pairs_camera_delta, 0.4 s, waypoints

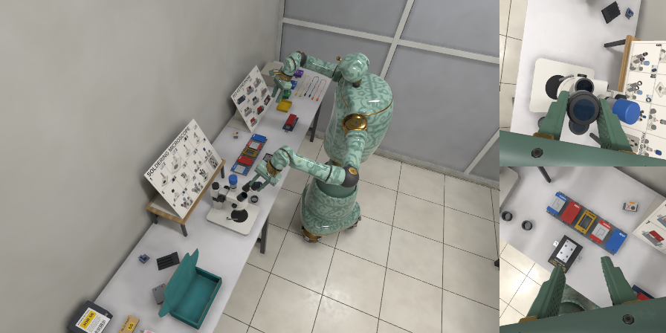R 145 -384 1726, -35 72 60, -37 -70 61, 46. L 27 88 1391, -55 62 55, -78 -62 -8, 35. Base. Camera 1443, 1 -67 -75

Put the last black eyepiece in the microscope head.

R: position x=+0 y=+0 z=+0 rotation rx=-0.1 ry=-0.1 rz=+0.0 | L: position x=+0 y=+23 z=+26 rotation rx=+0.6 ry=-4.3 rz=-3.0 grip=-10 | base forward=+0 left=+0 turn_left=+0.0
